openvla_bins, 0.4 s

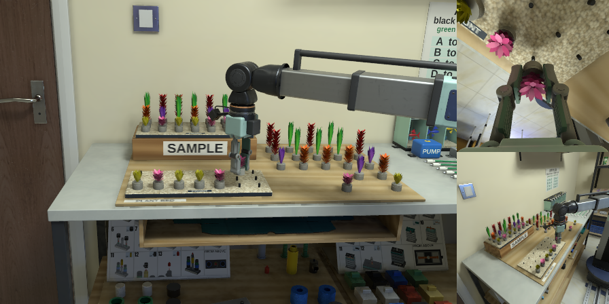R 30 35 1145, -3 96 29, 62 -21 75, 26. Base. Camera 445, 3 -96 -29

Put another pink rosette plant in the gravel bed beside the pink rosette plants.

127 146 134 128 128 128 53 128 128 128
